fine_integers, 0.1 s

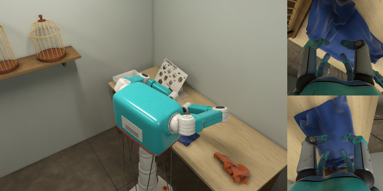R 362 -52 99, 0 3 -100, -39 92 3, 42, tips 0 -28 124, 28 0 123, 0 28 123, -28 0 123. L 396 109 99, 0 3 -100, 98 -21 -1, 41, tips 0 27 123, 27 0 123, 0 -27 123, -28 0 123. Base. Camera -723 -764 1353, 55 59 -59, 72 -69 -2
36188,-5225,9934,-6307,30747,435,4212,0,-2782,12350,2763,0,12299,0,2769,12310,-2778,0,12334,39648,10936,9931,-24253,-19630,-284,4105,0,2721,12282,2710,0,12275,0,-2724,12273,-2758,0,12304,0,0,0

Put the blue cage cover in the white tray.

37045,-5630,9890,-8540,30148,-53,4177,0,-2794,12351,2778,0,12336,0,2730,12338,-2810,0,12343,38552,10580,9890,-23632,-20695,-103,4145,0,2744,12263,2742,0,12285,0,-2753,12273,-2733,0,12302,-1,0,3
